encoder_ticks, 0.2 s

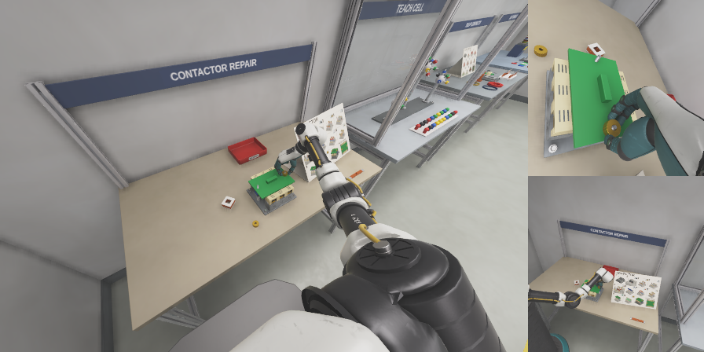R joints 36 37 63 65 -90 -67, 517 -444 115, 0 0 -100, 57 82 0, 21, tips 15 30 124, 24 66 125, 6 65 125, -10 43 56, -22 42 51. Torso joints 455. Base. Head -32 46. Camera 62 -48 708, 59 -36 -72, -52 -85 0
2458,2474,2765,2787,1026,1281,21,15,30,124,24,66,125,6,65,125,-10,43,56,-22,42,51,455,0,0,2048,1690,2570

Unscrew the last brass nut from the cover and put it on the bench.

2341,2504,2922,2760,1154,1542,25,15,28,124,24,69,125,6,68,125,-10,43,56,-21,41,51,455,0,0,2048,1690,2570
